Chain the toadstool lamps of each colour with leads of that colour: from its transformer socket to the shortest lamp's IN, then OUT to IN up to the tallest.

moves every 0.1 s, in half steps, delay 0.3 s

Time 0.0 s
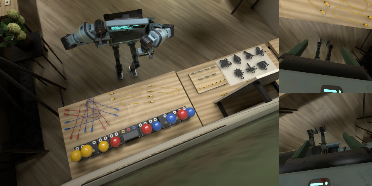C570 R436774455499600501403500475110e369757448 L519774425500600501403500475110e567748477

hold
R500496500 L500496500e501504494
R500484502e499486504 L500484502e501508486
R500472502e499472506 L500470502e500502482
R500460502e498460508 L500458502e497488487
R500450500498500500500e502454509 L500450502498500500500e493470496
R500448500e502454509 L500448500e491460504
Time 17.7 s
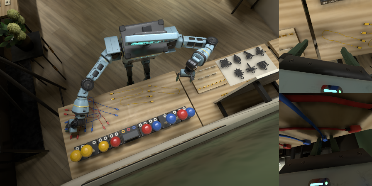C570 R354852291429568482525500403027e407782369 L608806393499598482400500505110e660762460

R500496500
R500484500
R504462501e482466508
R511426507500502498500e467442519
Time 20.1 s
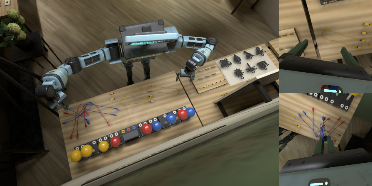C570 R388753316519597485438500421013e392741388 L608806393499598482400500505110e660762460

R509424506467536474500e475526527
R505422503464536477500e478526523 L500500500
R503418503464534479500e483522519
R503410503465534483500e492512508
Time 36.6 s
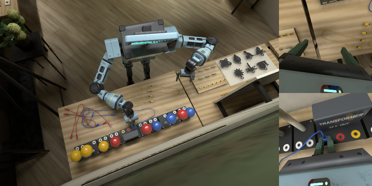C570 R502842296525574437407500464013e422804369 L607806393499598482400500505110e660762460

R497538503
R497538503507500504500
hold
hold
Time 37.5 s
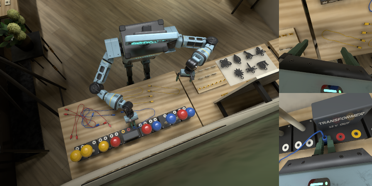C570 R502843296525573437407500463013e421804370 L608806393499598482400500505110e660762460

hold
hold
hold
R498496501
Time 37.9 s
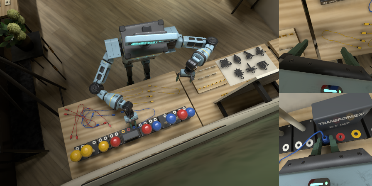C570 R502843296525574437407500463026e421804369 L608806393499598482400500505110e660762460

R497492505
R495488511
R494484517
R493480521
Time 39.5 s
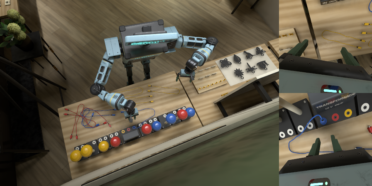C570 R498831312507597478404500471036e427794363 L608806393499598482400500505110e660762460

R496494532551506512500e542460481
R498498534547508511500e539466485
R499496531539506507500e531472489
R498498526526504504500e514482495
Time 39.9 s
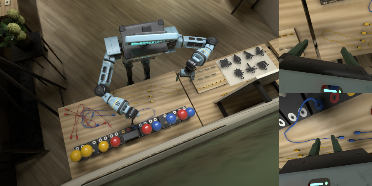C570 R497830319496598518403500476036e437787358 L608806393499598482400500505110e660762460

R499500520512502503500e502490499
R498502516506502501500e496494499
R500502510502500500500e494492499
Re494490499
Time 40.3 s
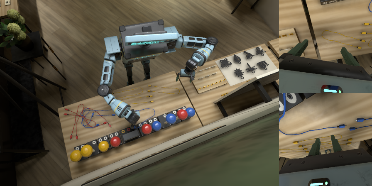C570 R497829326492591541402500480036e444781355 L608806393499598482400500505110e660762460

hold
R500500500
hold
hold
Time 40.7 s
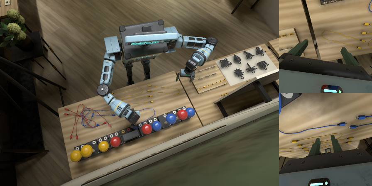C570 R497829328491590543402500480036e443780355 L608806393499598482400500505110e660762460

R491500502500506500500e487492501
R481500504502512500500e474488504
R466498506504526499500e455490508
R453500509506542499500e435498515
R442500511508548500500e423504522
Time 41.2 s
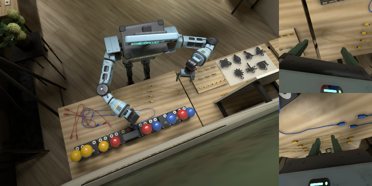C570 R495829328493590543401500484036e441779355 L608806393499598482400500505110e660762460

R439500512508550500500e419506530
R439500512507552498500
R440502510507552498500
R440504510507550498500
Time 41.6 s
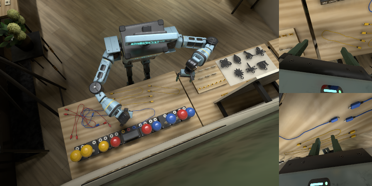C570 R484829330507588548401500515036e428778358 L607806393499598482400500505110e660762460

R440504510507550496500
R439504512507550496500
R440506510505550495500
R440508510504550493500
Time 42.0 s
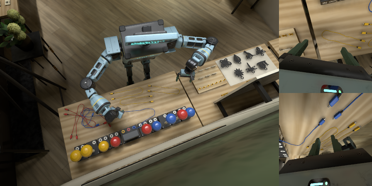C570 R471830332527585545415500552036e410779367 L608806393499598482400500505110e660762460

R442508511504550493500
R442510511504552493500
R442516511504552493500
R451524509504550493500
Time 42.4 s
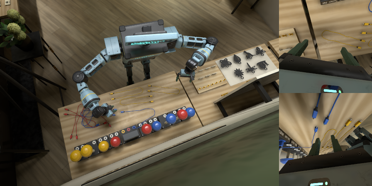C570 R457831334547582534441500581036e394779381 L607806393499598482400500505110e660762460

R461534509501548494500
R484536506501538494500
R503534503501528496500
R510526500500516498500
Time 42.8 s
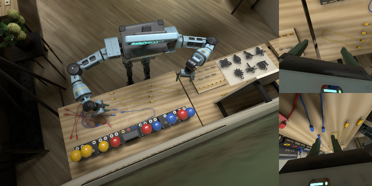C570 R446836336560578514477500597036e382776396 L607806393499598482400500505110e660762460

R508516500
R506508499500502500500
hold
R502502500
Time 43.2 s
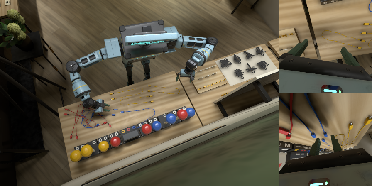C570 R446842337564577503495500600036e379775402 L608806393499598482400500505110e660762460

hold
R500500500
hold
hold
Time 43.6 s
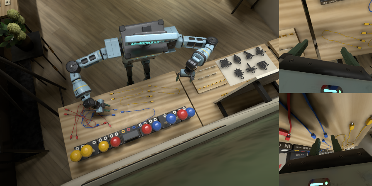C570 R446843337564577503496500600036e379775402 L608806393499598482400500505110e659762460

R521504499500498500492
R541510500498494500500
R546516499498494500500
R535520498500496500500
R529524501
R522528501
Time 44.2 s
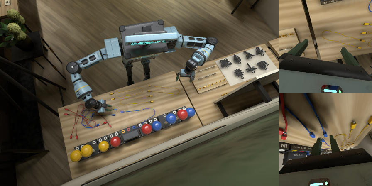C570 R451844337564577504493500600028e380777400 L607806393499598482400500505110e660762460

R516524502
R508518500
R502512500
R500508500
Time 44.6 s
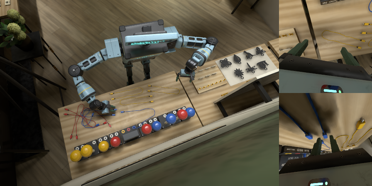C570 R458849337564577505491500600028e383780396 L607806393499598482400500505110e659762460

R500504500
hold
hold
R500504500
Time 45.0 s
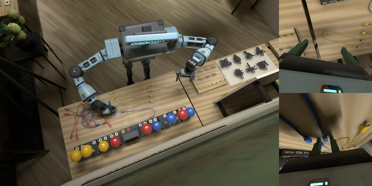C570 R459852337564577505492500600028e384781395 L607806393499598482400500505110e659762460

R500506500
hold
R500508500500500500500
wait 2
R502504500
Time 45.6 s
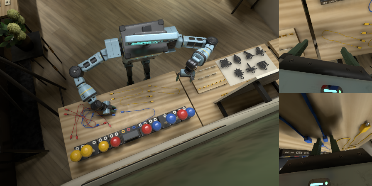C570 R459852337564577505492500600028e384782395 L608806393499598482400500505110e660762460

R502500500500500500472
hold
R500498500
hold
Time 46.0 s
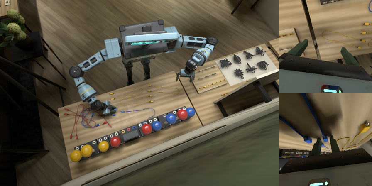C570 R459852337564576505492500600027e384782395 L608806393499598482400500505110e660762460

R500498500
R500490500500498502500
R500476500499494506500
R502454500499484514500
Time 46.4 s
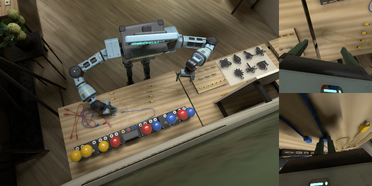C570 R459852337564576505492500600013e384782395 L608806393499598482400500505110e660762460

R508436500497474522500e512480474
R523432499493466527500
R539436499491462531500
R558450500490460533500
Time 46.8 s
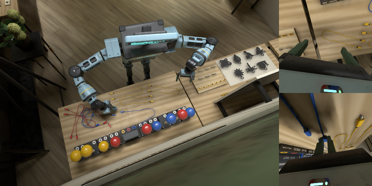C570 R459845337558581510483500599013e384780394 L607806393499598482400500505110e659762460

R570464498486460532500
R578478500484460531500
R580486503483462529500e578490430
R581490505479460526500e581486437
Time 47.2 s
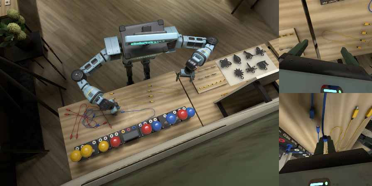C570 R469832337533593516455500589013e391777383 L607806393499598482400500505110e660762460

R583492506477460525500e586488443
R581496505476460523500e588490449
R582496503473460520500e588488458
R582498503471462518500e589490464
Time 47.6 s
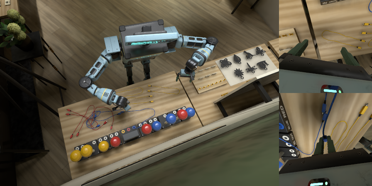C570 R487829338508599508430500571013e409776367 L607806393499598482400500505110e660762460

R583498504472460516500e589488470
R582500501470460515500
R583498497469460511500
R582500493469460509500
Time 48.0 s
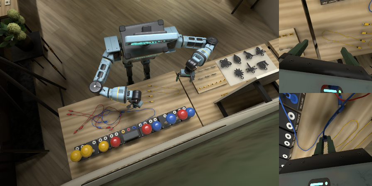C570 R505828339493599487412500547013e429773358 L607806393499598482400500505110e659762460

R581500489468460507500
R578502482466460504500e564490497
R577504471467462502500e549490500
R571508460466460498500e537498501
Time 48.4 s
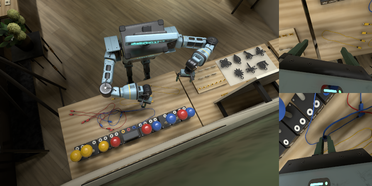C570 R523828338493592462402500518013e448772354 L608806393499598482400500505110e660762460

R562514449466460496500e520506501
R548522439468462494500e502516500
R538526437473466493500e489522502
R526528443481474493500e491522502
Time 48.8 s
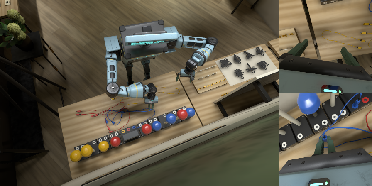C570 R540829331508579439401500487013e459770354 L608806393499598482400500505110e660762460

R518522453489486495500e496516501
R510516467495494497500e502512500
R507510479
R503504488
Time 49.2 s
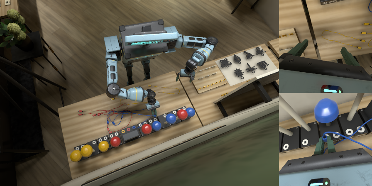C570 R548835318526566430406500465013e460774354 L607806393499598482400500505110e659762460

hold
hold
R500500500
hold
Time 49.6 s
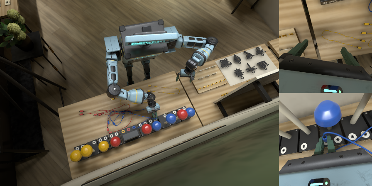C570 R549837314527565429407500464013e460776354 L608806393499598482400500505110e660762460

hold
hold
hold
hold
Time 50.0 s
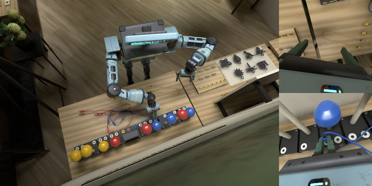C570 R549837314527565429407500464013e460776354 L608806393499598482400500505110e660762460

hold
hold
hold
hold
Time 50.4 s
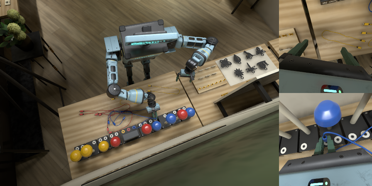C570 R549837314527565429407500464013e460776354 L608806393499598482400500505110e660762460

R500504498
R502510499
R502512500
R500512500
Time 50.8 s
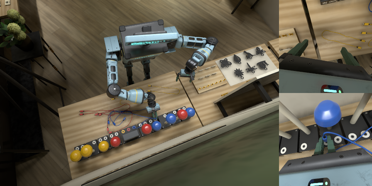C570 R549837314527565429407500464013e460776354 L608806393499598482400500505110e660762460

R500510500
R500510500
R500514502
R500520502501500502500
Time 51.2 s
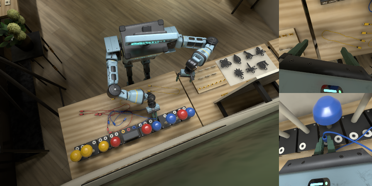C570 R549839314527565429407500464013e461777354 L608806393499598482400500505110e660762460

R500520502
hold
hold
hold
